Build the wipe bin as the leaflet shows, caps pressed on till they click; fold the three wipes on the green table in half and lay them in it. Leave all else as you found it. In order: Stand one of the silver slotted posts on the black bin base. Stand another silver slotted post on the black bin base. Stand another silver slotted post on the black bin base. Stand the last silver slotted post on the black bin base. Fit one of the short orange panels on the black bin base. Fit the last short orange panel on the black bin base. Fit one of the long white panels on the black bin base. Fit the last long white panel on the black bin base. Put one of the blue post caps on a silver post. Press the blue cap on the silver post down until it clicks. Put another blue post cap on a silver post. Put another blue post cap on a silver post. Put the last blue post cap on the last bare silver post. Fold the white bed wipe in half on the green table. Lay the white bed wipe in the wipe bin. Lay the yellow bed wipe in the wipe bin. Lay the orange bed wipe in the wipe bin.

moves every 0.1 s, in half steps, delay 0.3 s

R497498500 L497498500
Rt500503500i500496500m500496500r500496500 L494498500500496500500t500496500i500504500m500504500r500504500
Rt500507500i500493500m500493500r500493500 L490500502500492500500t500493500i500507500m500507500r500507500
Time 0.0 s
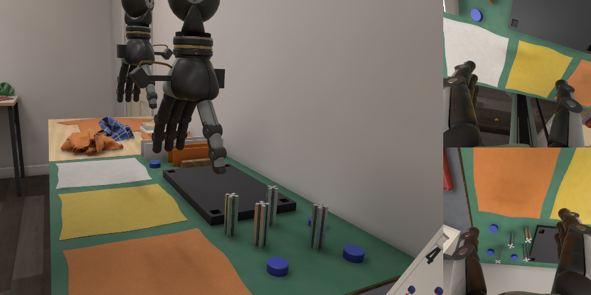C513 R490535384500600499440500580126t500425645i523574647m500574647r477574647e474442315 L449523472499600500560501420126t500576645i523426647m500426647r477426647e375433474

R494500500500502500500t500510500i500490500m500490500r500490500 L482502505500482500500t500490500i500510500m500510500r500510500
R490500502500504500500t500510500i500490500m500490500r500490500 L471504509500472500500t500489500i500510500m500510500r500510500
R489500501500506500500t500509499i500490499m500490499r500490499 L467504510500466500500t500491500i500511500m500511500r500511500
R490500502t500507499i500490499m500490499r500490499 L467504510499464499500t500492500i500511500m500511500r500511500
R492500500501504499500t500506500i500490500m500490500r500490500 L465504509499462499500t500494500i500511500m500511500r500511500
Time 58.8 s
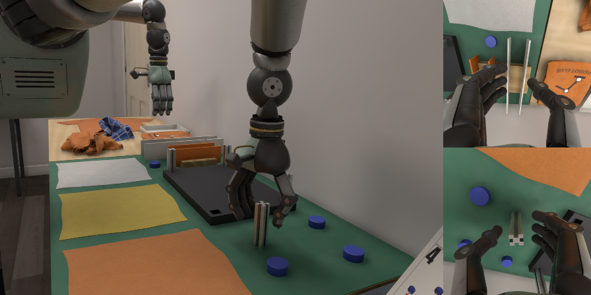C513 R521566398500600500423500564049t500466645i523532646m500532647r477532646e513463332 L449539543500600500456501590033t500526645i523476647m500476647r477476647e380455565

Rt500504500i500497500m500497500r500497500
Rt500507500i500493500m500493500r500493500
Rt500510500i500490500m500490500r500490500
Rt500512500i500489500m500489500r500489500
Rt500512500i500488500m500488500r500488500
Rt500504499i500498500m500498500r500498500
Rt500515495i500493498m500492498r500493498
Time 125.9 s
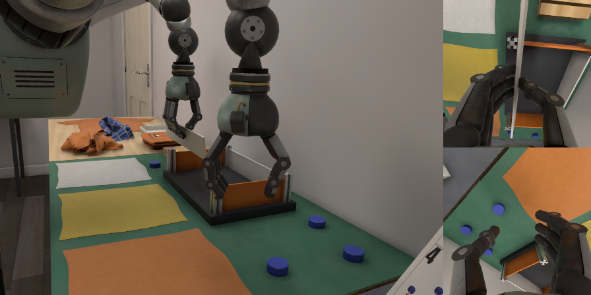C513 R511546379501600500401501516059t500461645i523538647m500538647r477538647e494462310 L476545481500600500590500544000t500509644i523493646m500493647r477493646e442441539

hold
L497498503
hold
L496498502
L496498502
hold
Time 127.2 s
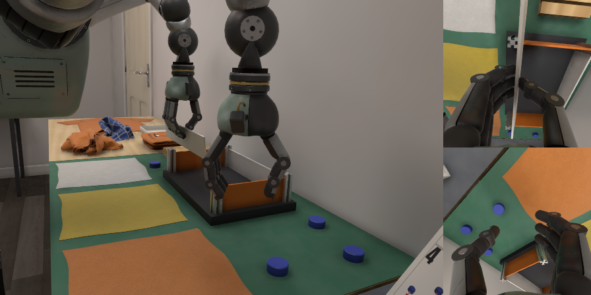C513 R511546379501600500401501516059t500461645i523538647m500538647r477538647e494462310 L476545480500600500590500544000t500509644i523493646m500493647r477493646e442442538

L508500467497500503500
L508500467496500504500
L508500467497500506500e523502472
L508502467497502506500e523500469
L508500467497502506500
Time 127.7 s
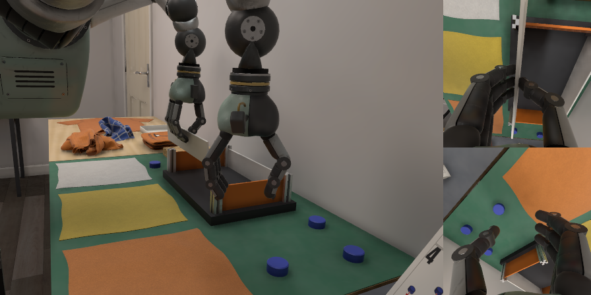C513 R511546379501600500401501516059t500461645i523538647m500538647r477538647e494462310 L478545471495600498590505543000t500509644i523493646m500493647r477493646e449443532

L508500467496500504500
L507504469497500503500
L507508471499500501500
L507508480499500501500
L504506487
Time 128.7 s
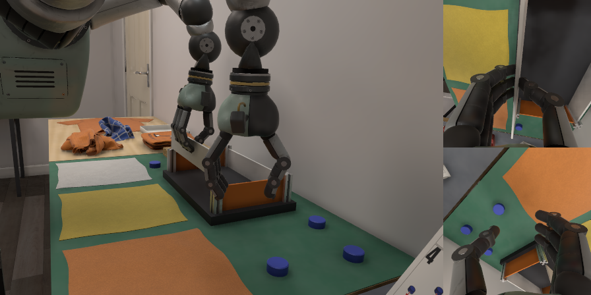C513 R511547379501600500401501516059t500461645i523538647m500538647r477538647e494462310 L483548457488599495590513542000t500509644i523493646m500493647r477493646e458446520

L497502500
L497502500
L497504500
L499506501
L499506501
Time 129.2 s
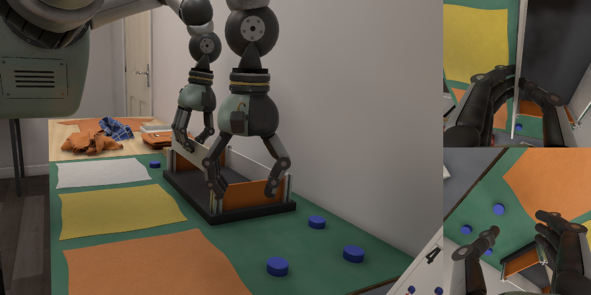C513 R511546379501600500401501516059t500461645i523538647m500538647r477538647e494462310 L484548456488599495590513542000t500509644i523493646m500493647r477493646e459446520

L497506500
hold
hold
hold
L497504503
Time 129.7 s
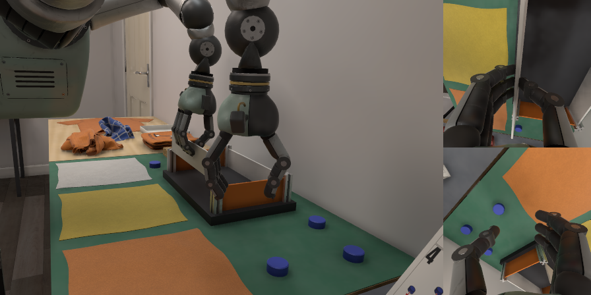C513 R511546379501600500401501516059t500461645i523538647m500538647r477538647e494462310 L484550456488599495590513542000t500509644i523493646m500493647r477493646e459448520

L497510503
L497516500
L497518500
L497520500
L499522501
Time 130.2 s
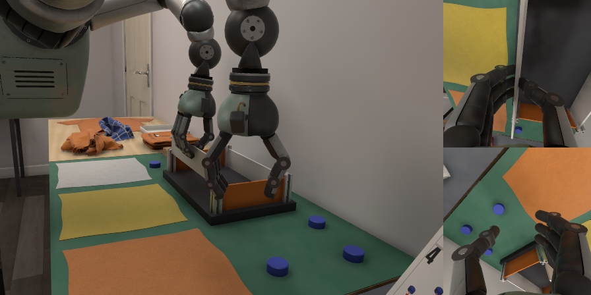C513 R511546379501600500401501516059t500461645i523538647m500538647r477538647e494462310 L484552457488599495590513542000t500509644i523493646m500493647r477493646e460448520

L499524501t500474485m500520490
L497526500
L497524500
L499522501
L497520500
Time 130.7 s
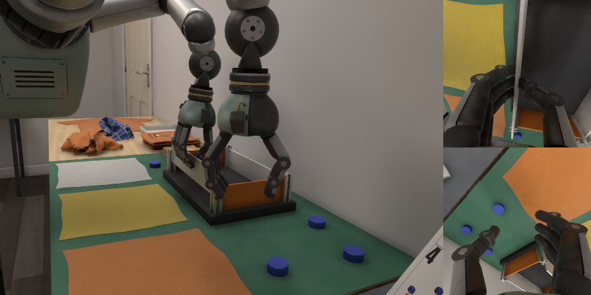C513 R511546379501600500401501516059t500461645i523538647m500538647r477538647e494462310 L484559457488599495590513542000t500509644i523493646m500493647r477493646e462452520

L496516502
L499512501
L499510501e504502493
L497508500
L497504500
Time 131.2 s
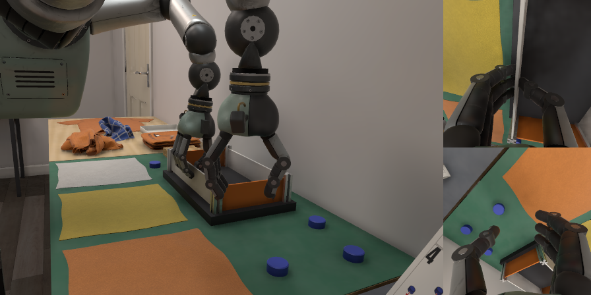C513 R511546379501600500401501516059t500461645i523538647m500538647r477538647e494462310 L483564457488599495590513542000t500509644i523493646m500493647r477493646e463457519

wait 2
Lt500486493i500509496m500510495r500509495
Lt500501500i500501500m500501500r500501500
Li500499500m500499500r500499500
hold
Lt500500499i500499500m500499500r500499500
Lt500501500i500499500
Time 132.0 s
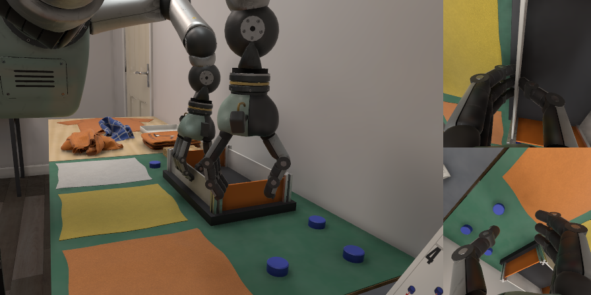C513 R511546379501600500401501516059t500461645i523538647m500538647r477538647e494462310 L484566457488599495590513542000t500510644i523492646m500492647r477492646e464457519

Lt500505500i500495500m500495500r500495500
Lt500511501i500490500m500488499r500489500
Lt500511501
Lt500507501m500493500
hold
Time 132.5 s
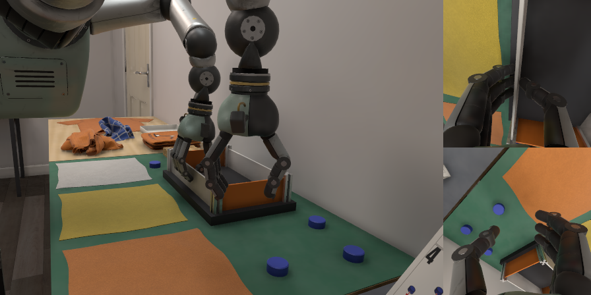C513 R511546379501600500401501516059t500461645i523538647m500538647r477538647e494462310 L484566457488599495590513542007t500513644i523488646m500489647r477489646e464457519

hold
Li500499500
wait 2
L499488501t500503500i500496500m500497500r500497500
L499474501t500507500i500493500m500493500r500493500
L496452502t500510500i500490500m500490500r500490500
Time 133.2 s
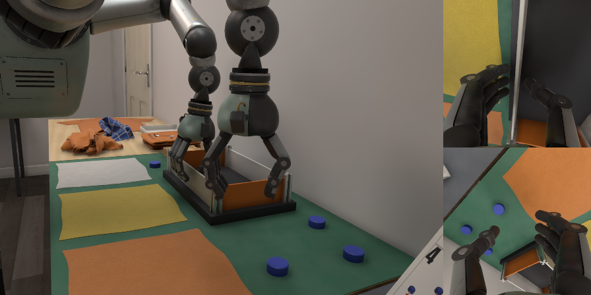C513 R511546379501600500401501516059t500461645i523538647m500538647r477538647e494462310 L484566456488599495590513542024t500522645i523480646m500480647r477480646e464457519

L494436503t500511500i500489500m500489500r500489500
L489438512501492499500t500511500i500490500m500490500r500490500
L486452525503484500500
L479472538503474500500
L474488544503468500500t500502500
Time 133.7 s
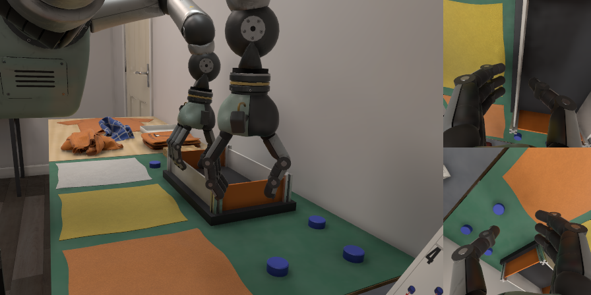C513 R511546379501600500401501516059t500461645i523538647m500538647r477538647e494462310 L483557457488599495590513542042t500530645i523471647m500471647r477471647e461452520

L473496548503466500500e468498544
L471498550503464500500e465498544
L471498550503464500500
L471500550504466498500
L470500551504464498500
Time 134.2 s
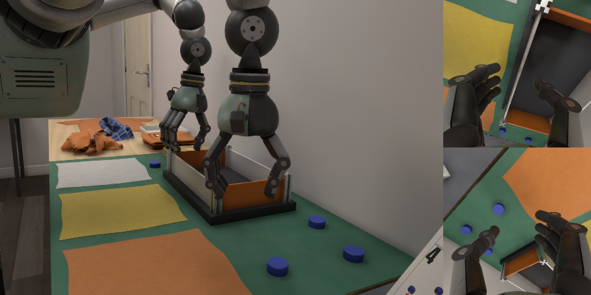C513 R511546379501600500401501516059t500461645i523538647m500538647r477538647e494462310 L478550466490599495577511563055t500537645i523465647m500465647r477465647e453448530

L471500550501464499500
L471500550501464499500
L471500550503466500500
L471498550504466498500e455500532
L471498550504464498500e452500532
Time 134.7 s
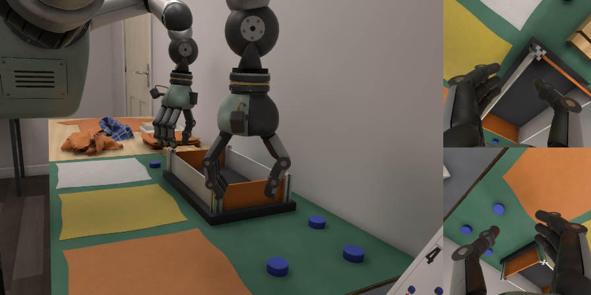C513 R511546379501600500401501516059t500461645i523538647m500538647r477538647e494462310 L471550480494600494552508585055t500537645i523465647m500465647r477465647e442449543

L471498550503464500500e451504534
L471498550503466500500e451506531
L471500550504466498500e449508529
L471500550504464498500e448510528
L471498550503464500500e446512527
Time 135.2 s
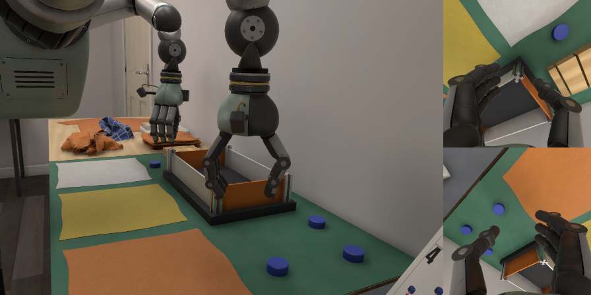C513 R511546379501600500401501516059t500461645i523538647m500538647r477538647e494462310 L464550493496600495520505598055t500537645i523465647m500465647r477465647e428450553

L471500550503466500500e445512525
L473502548504466498500e446510521
L474502544504466498500e450514519
L477506541503464500500e456516516
L479516538503466500500e464516513
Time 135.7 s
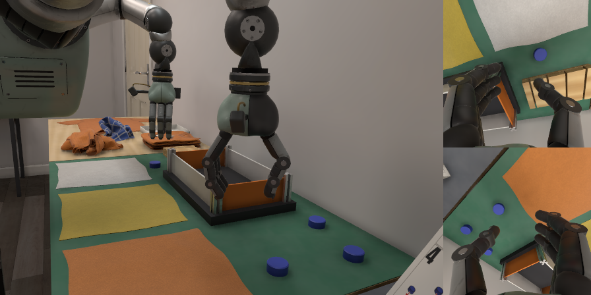C513 R511546379501600500401501516059t500461645i523538647m500538647r477538647e494462310 L456550507498600497487502599055t500537645i523465647m500465647r477465647e413453561

L480532534503476500500
L483548528501486499500
L490562518501494499500
L495570506
L497574500
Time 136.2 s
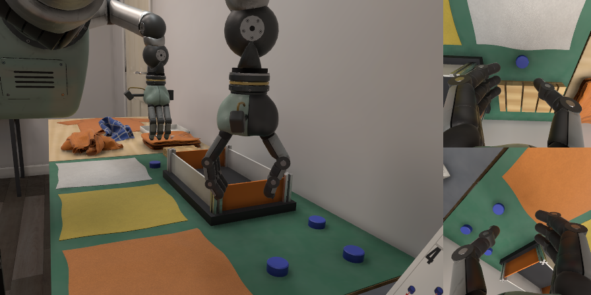C513 R511546379501600500401501516059t500461645i523538647m500538647r477538647e494462310 L451554517499600500459500591055t500537645i523465647m500465647r477465647e401458565

L499570499e524532500
L499552499e520522499
L497530500
L497514500
hold
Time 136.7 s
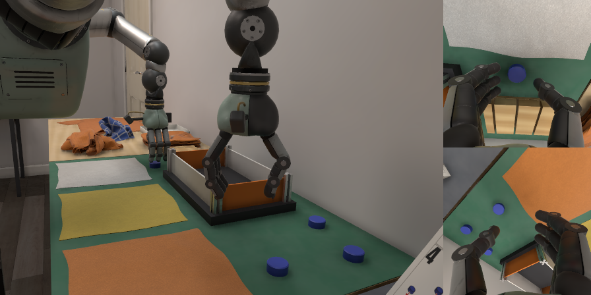C513 R511546379501600500401501516059t500461645i523538647m500538647r477538647e494462310 L449573520499600500456500590055t500537645i523465647m500465647r477465647e404468567

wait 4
L499498499
hold
hold
hold
L500502500
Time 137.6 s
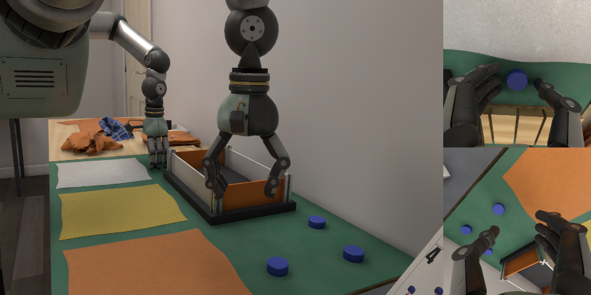C513 R511546379501600500401501516059t500461645i523538647m500538647r477538647e494462310 L449577519500600500456500590055t500537645i523465647m500465647r477465647e405470567

L500504500e503510500
Le499512501
hold
hold
hold
Lt500496500i500503500m500504500r500503500
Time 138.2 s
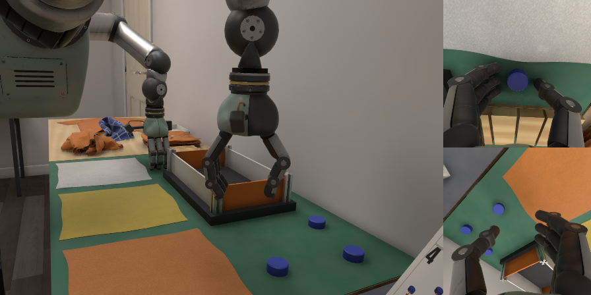C513 R511546379501600500401501516059t500461645i523538647m500538647r477538647e494462310 L450578519500600500456500590055t500537645i523465647m500464647r477465647e405472567

Lt500495500i500505500m500505500r500505500
Lt500495500m500505500
Lt500495500i500505500m500505500r500505500
Lt500494500i500505500m500505500r500505500
Lt500494500i500505500m500505500r500505500
Lt500494500i500505500m500506500r500505500
Lt500494500i500505500m500506500r500505500
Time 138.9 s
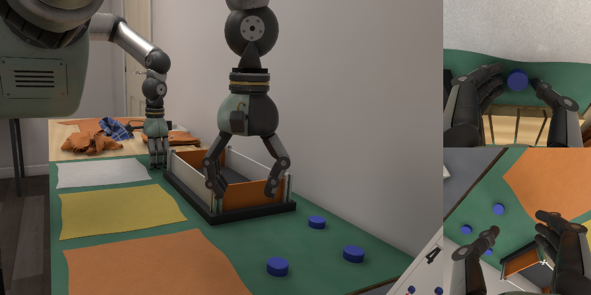C513 R511546379501600500401501516059t500461645i523538647m500538647r477538647e494462310 L450578519500600500456500590045t500532645i523470647m500469647r477470647e405472567

Lt500494500i500505500m500506500r500505500
Lt500494500i500505500m500506500r500505500
L499502499t500499499i500505500m500501499r500505500
Li500505500r500505500
Li500505500r500505500
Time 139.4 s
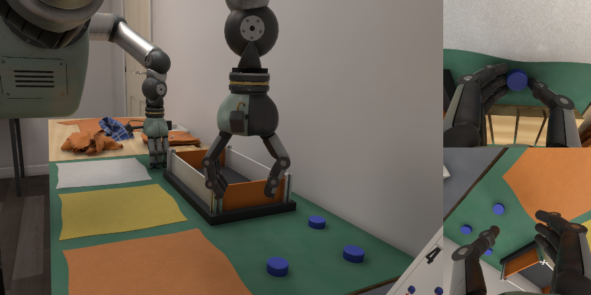C513 R511546379501600500401501516059t500461645i523538647m500538647r477538647e494462310 L450578520500600500456500590033t500526646i523477647m500475647r477478647e405472567

Li500505500r500505500
Li500505500m500501500r500505500
Li500505500m500500501r500505500
Li500506500r500505500
Li500506500r500505500
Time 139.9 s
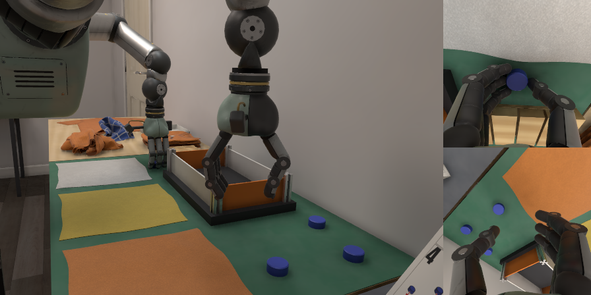C513 R511546379501600500401501516059t500461645i523538647m500538647r477538647e494462310 L450578519500600500456500590034t500526645i523482647m500475646r477485647e405472567

Li500507499m500501499r500505500
Li500508499r500505500
Li500508499r500505500
Lt500494499i500505498m500504499r500502499
Lt500481494i500511495m500511498r500507496
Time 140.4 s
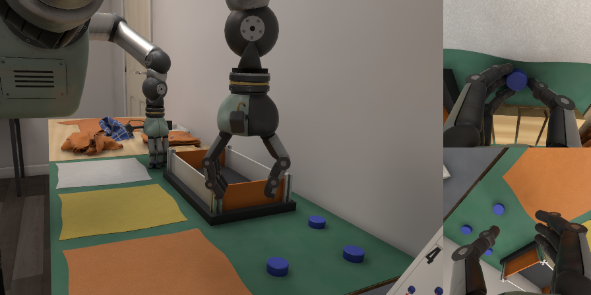C513 R511546379501600500401501516059t500461645i523538647m500538647r477538647e494462310 L450578519500600500456500590034t500526645i523485648m500474647r477492647e405472567

Lt500470487i500517492m500517495r500513493
Lt500469485i500519492m500519494r500513493
Lt500470485i500521491m500522493r500508496
Lt500472486m500524492r500505498
Lt500473487
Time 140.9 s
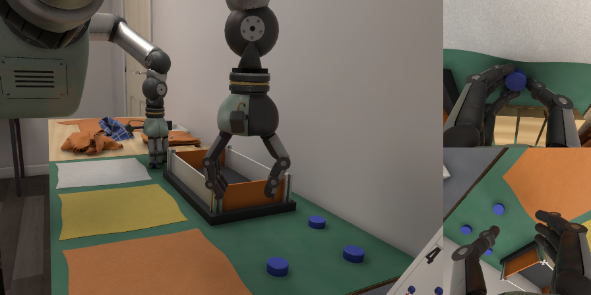C513 R511546379501600500401501516059t500461645i523538647m500538647r477538647e494462310 L450578519500600500456500590029t500521644i523486647m500474647r477502642e405472567

Lm500525492
L497496500
L497490500
L497476500
L497458500
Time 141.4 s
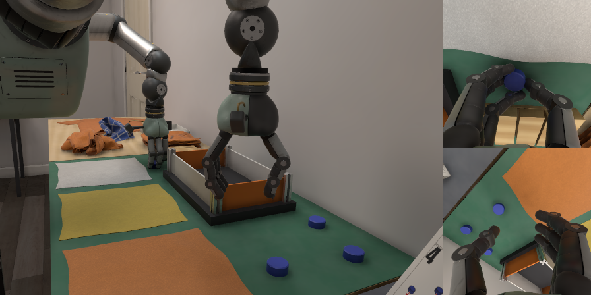C513 R511546379501600500401501516059t500461645i523538647m500538647r477538647e494462310 L450578519500600500456500590029t500519643i523487647m500473647r477509639e405472567

L499448499
L499446499
L499446499
L501446499e494470495
L501448496e497468494
